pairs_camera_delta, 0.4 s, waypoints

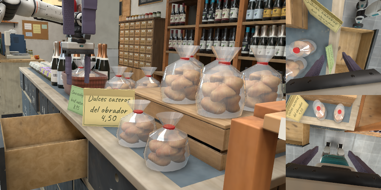R -137 -140 535, -5 98 20, 51 19 -84, 128. L -281 -61 1111, -5 98 20, -70 10 -71, 76. Camera 1205, 5 -98 -19

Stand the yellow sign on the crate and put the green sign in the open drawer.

R: position x=+0 y=+0 z=+0 | L: position x=-1 y=-3 z=+8 rotation rx=+0.3 ry=+0.1 rz=-0.2
